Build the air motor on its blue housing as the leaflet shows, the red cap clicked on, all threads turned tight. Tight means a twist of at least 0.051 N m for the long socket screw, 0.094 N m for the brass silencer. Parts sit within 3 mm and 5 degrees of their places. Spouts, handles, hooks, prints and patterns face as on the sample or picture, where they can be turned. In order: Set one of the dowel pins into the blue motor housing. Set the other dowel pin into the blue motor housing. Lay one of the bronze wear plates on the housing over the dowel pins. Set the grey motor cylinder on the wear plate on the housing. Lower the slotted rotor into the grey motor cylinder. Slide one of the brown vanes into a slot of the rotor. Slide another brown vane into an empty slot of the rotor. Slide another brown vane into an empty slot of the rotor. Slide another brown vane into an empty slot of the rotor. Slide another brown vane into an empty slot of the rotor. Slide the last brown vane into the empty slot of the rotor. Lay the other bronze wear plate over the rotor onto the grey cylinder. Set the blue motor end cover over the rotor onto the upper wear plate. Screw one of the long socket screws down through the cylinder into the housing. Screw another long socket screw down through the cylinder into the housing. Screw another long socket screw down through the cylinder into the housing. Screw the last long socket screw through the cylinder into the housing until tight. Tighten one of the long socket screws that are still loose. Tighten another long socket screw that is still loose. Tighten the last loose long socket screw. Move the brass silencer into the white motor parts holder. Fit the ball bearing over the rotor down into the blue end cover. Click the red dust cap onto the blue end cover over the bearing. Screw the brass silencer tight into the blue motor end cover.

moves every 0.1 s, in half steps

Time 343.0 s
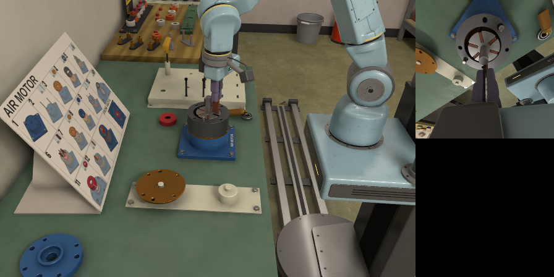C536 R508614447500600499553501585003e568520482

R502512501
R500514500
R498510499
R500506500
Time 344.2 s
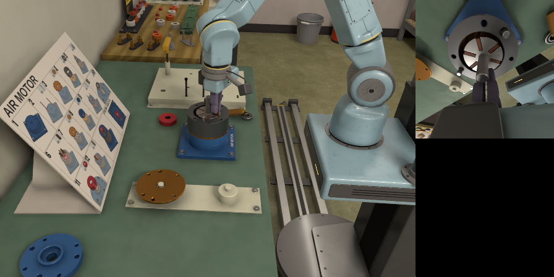C536 R507623447501600499553501584003e563523482

R497520500
R499510502
hold
hold
R500500500500500500510
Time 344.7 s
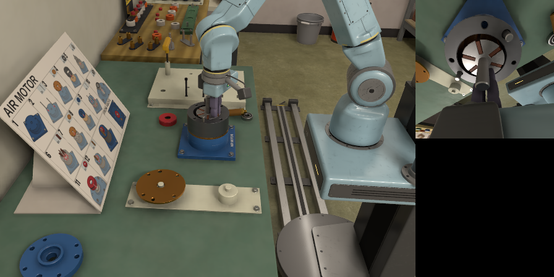C536 R507625447501600498554501584003e562524482

R500500500500500500507
hold
hold
hold
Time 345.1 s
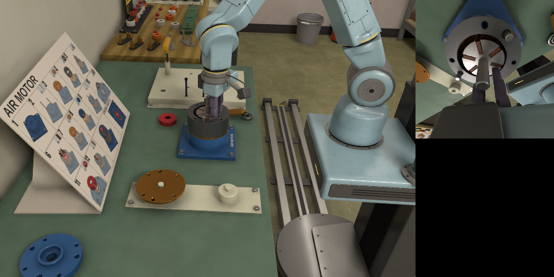C536 R507625447501600498554501584013e562524482

hold
hold
R500484500
R498464499
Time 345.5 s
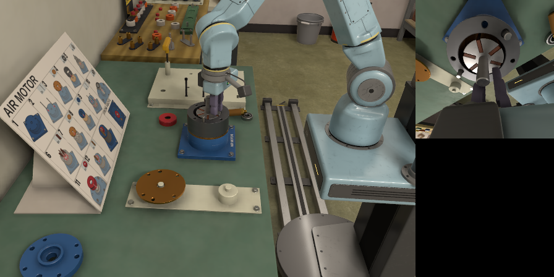C536 R507622447501600499554501584013e563523482

R498442499
R498430499e537482503
R501436498e531484503
R500456500
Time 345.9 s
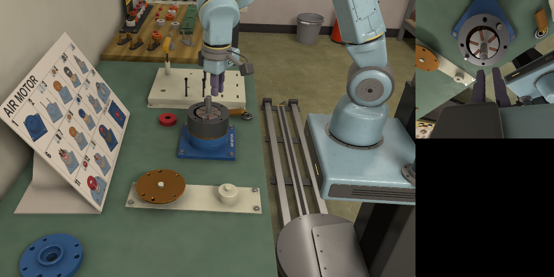C536 R507609447501600498553501585013e570519482

R498478499
R500492500
hold
hold
hold
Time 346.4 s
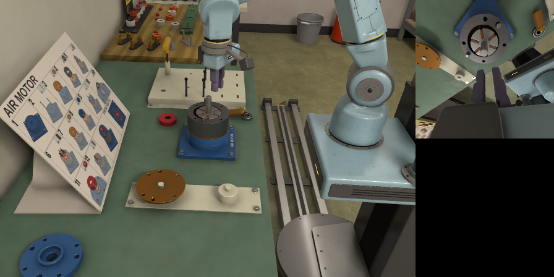C536 R507607447501600498553501585013e571519482

B500506500
B500516501
B499528501
B499538501
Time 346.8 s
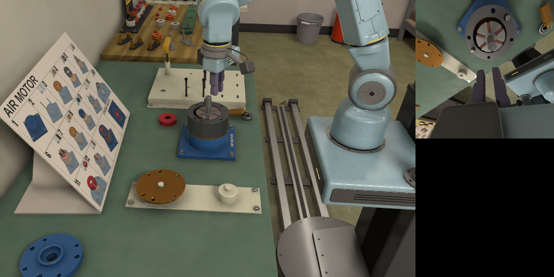C536 R507607440501600498553501585013e571519475

B500547501
R498502499 B499554502
B499559502
B499561502
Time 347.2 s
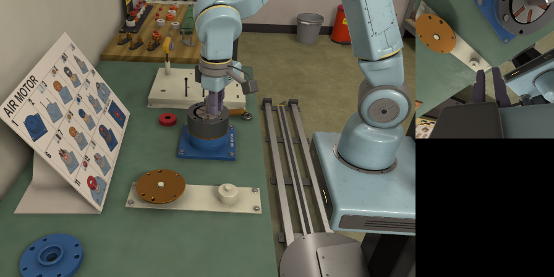C536 R506607417501600498553501585013e570519452

B499562501
B500561501
B499559502
B499553502
